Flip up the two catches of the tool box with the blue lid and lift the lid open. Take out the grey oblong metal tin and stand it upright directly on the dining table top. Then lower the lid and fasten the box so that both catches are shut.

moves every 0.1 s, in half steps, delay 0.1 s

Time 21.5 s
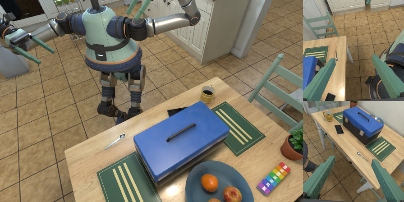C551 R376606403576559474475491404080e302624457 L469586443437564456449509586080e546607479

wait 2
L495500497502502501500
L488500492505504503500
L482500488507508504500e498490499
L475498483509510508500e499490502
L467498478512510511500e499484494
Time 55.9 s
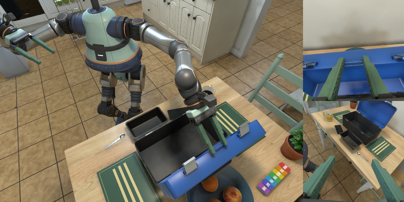C551 R376606403576559474475491404080e302625457 L542629303541562433415500448040e521612411

L463494562492502494500
L458498570492502494500
L453506577492502494500
L451516580490502493500
L450526582490502491500
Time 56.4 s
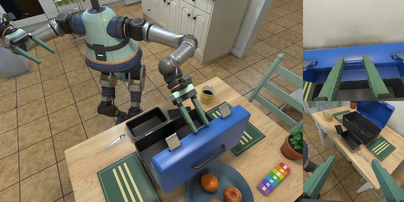C551 R376606403577559474475491404080e302625457 L531628322544552427414499448040e535615426

L450536582490500491500
L453546577488500492500
L456554572488502492500
L460562567490502491500
L463570562490500491500
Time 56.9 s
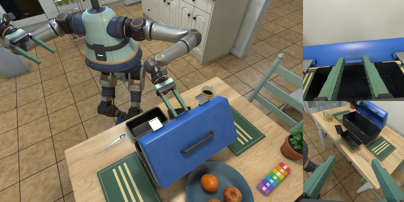C551 R376606403577559474475491404080e302625457 L518640344547538420414499449040e542616440

L469576554487500491500
L473582547487500491500
L477582538488500492500
L483580529490500491500e482532466
L488576521490500491500
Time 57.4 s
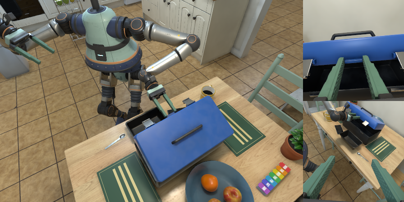C551 R376606403576559474475491404080e302624457 L510661358550523416414499449040e541621438

L493566514491500492500
L496558509494500494500
L499546504494500494500
L499534502496500495500
L500522500498500496500
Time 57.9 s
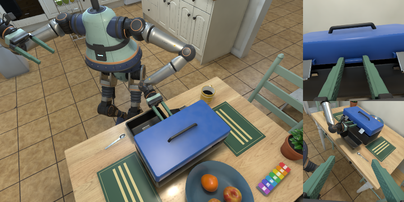C551 R376606403576559474475491404080e302625457 L508677361551514415414500449040e535630431

L500514500
hold
hold
hold
L500498500498500499540
hold
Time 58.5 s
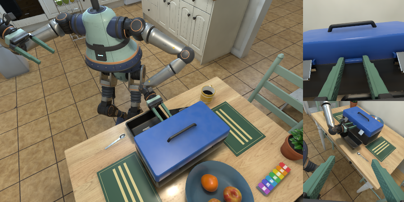C551 R376606403576559474475491404080e302625457 L508680361551513415414500449040e534632429

hold
hold
hold
hold
hold
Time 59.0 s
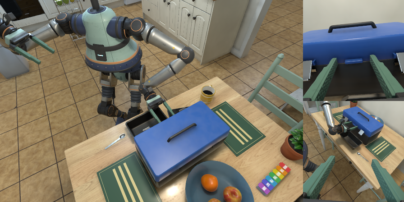C551 R376606403576559474475491404080e302625457 L508680361551512415414500448071e534632429

hold
L493498510508500503500
L483492529516500508500
L472492527522500515500
L462500503529500517500
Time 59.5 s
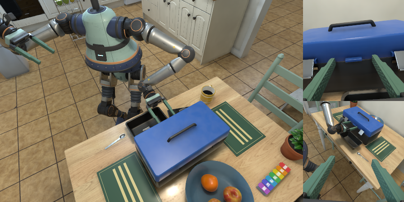C551 R376606403576559474475491404080e302625457 L506679363551516415414500449080e535631430

L455508484533500520500
L451510479533500520500
L453508480533498520500
L453508480533498520500
L468516479526500515500
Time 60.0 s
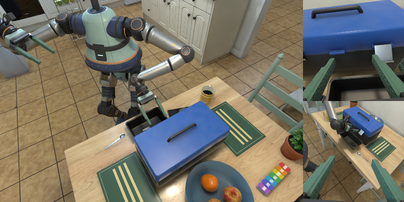C551 R376606403576559474475491404080e302625457 L495680362546547424414500448080e532629426

L494526477
L512528475
L514520476
L510512485
L504504493
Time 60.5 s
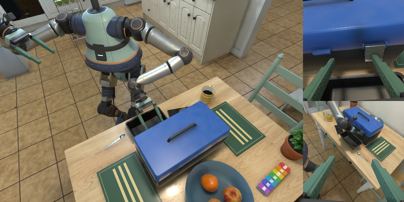C551 R376606403576559474475491404080e302625457 L492686355541561433414500448080e530629423

L497492508
L483476529
L499474548
L544484553
L578494553
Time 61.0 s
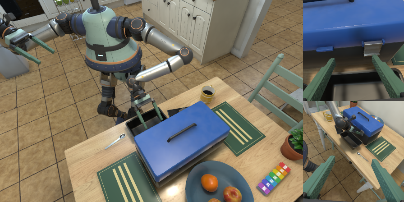C551 R376606403577559474475491404080e302625457 L491683360541561432414500448080e532628425

L585496553
L585496553502500501500
L584496551
L569506534
L542524502
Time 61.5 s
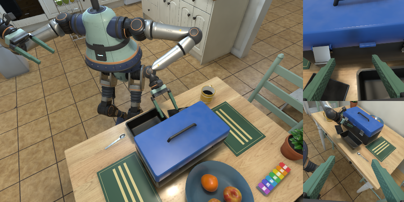C551 R376606403577559474475491404080e302625457 L513681374541562433414500449080e545614449

L522530478500498500500
L515520474
L512510482
hold
hold
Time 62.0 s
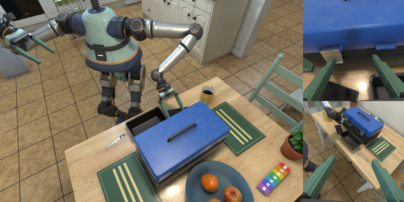C551 R376606403576559474475491404080e302625457 L521686372541562433415500448080e545613450

hold
L487476520502500501500
L477450538503500502500
L480432533510500507500
L488428521518500510500e508480549
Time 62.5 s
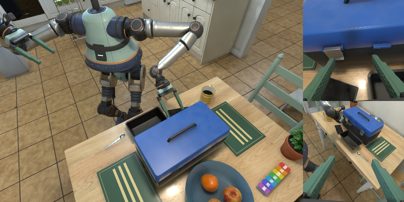C551 R376606403576559474475491404080e302625457 L518681376540563433415500448080e546611453

L490426515519500511500e505490542
L491424513518500512500e500496529
L490424515521500512500
L491430513519500511500
L494458508512500508500
